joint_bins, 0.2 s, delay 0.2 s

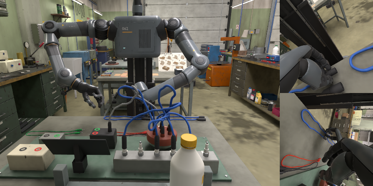R joints 45 89 -98 111 -17 39 -19, 390 -191 146, 54 55 -64, -77 63 -10, 20, tips 17 28 123, 25 65 125, 6 65 124, -13 40 67. L joints 37 35 -83 93 -101 81 71, 208 58 17, 0 9 -100, 100 10 1, 11, tips 16 -32 124, 25 -62 125, 6 -58 124, -13 -40 67. Torso joints 784. Base. Camera 1281 106 473, -96 -8 -28, -8 100 -1

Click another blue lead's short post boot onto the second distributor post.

128 128 128 128 128 128 128 53 128 128 128 128 128 128 128 128 128 128 128 128 130 131 129 136 130 131 132 0 130 120 122 127 132 126 128 132 125 128 128 127 128 128 128 128
